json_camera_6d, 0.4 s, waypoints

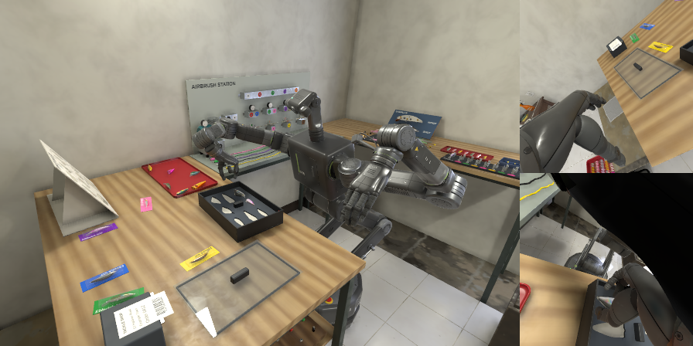R -136 17 1257, -1 91 41, 94 -13 31, 22, tips 14 21 124, 15 73 125, 6 43 72, -10 41 62, -22 40 57. L 269 105 767, 0 91 41, 77 -26 58, 96, tips 15 12 123, 21 -106 124, 4 -106 125, -13 -107 122, -28 -104 102. Base. Camera 625, 0 -91 -41
{"right": {"position": [-0.136, 0.017, 1.257], "rotation": [-0.339, -0.383, 0.859, 0.941, -0.132, 0.312], "gripper": 0.022, "thumb": [0.014, 0.021, 0.124], "index": [0.015, 0.073, 0.125], "middle": [0.006, 0.043, 0.072], "ring": [-0.010, 0.041, 0.062], "little": [-0.022, 0.040, 0.057]}, "left": {"position": [0.269, 0.105, 0.767], "rotation": [-0.638, -0.316, 0.703, 0.770, -0.259, 0.583], "gripper": 0.096, "thumb": [0.015, 0.012, 0.123], "index": [0.021, -0.106, 0.124], "middle": [0.004, -0.106, 0.125], "ring": [-0.013, -0.107, 0.122], "little": [-0.028, -0.104, 0.102]}, "base": [0.000, 0.000, 0.000]}

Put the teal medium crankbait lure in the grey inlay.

{"right": {"position": [-0.168, -0.001, 1.291], "rotation": [0.262, -0.395, 0.880, 0.965, 0.112, -0.237], "gripper": 0.022, "thumb": [0.015, 0.022, 0.124], "index": [0.015, 0.072, 0.125], "middle": [0.006, 0.043, 0.074], "ring": [-0.010, 0.041, 0.065], "little": [-0.021, 0.039, 0.059]}, "left": {"position": [0.269, 0.105, 0.766], "rotation": [-0.638, -0.316, 0.703, 0.770, -0.259, 0.583], "gripper": 0.096, "thumb": [0.015, 0.012, 0.123], "index": [0.021, -0.106, 0.124], "middle": [0.004, -0.106, 0.125], "ring": [-0.013, -0.107, 0.122], "little": [-0.028, -0.104, 0.102]}, "base": [0.000, 0.000, 0.000]}
